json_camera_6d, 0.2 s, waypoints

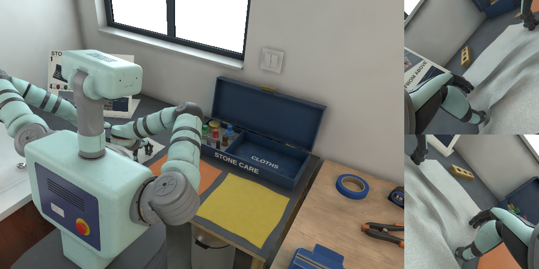R -243 93 1310, -1 81 59, 53 -50 69, 54, tips 13 7 105, 18 72 105, 3 74 105. L -411 25 1398, -1 81 59, -53 50 -69, 52, tips 12 -11 104, 18 -74 105, 3 -77 106. Base. Camera 849, 3 -82 -57
{"right": {"position": [-0.243, 0.093, 1.310], "rotation": [-0.849, -0.321, 0.419, 0.527, -0.496, 0.690], "gripper": 0.054, "thumb": [0.013, 0.007, 0.105], "index": [0.018, 0.072, 0.105], "middle": [0.003, 0.074, 0.105]}, "left": {"position": [-0.411, 0.025, 1.398], "rotation": [0.847, 0.323, -0.423, -0.532, 0.497, -0.686], "gripper": 0.052, "thumb": [0.012, -0.011, 0.104], "index": [0.018, -0.074, 0.105], "middle": [0.003, -0.077, 0.106]}, "base": [0.000, 0.000, 0.000]}

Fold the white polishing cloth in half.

{"right": {"position": [-0.245, 0.097, 1.310], "rotation": [-0.851, -0.317, 0.419, 0.526, -0.502, 0.687], "gripper": 0.021, "thumb": [0.015, 0.034, 0.100], "index": [0.017, 0.055, 0.103], "middle": [0.003, 0.066, 0.104]}, "left": {"position": [-0.414, 0.028, 1.397], "rotation": [0.848, 0.321, -0.423, -0.531, 0.502, -0.683], "gripper": 0.016, "thumb": [0.014, -0.039, 0.098], "index": [0.017, -0.054, 0.103], "middle": [0.003, -0.063, 0.104]}, "base": [0.000, 0.000, 0.001]}
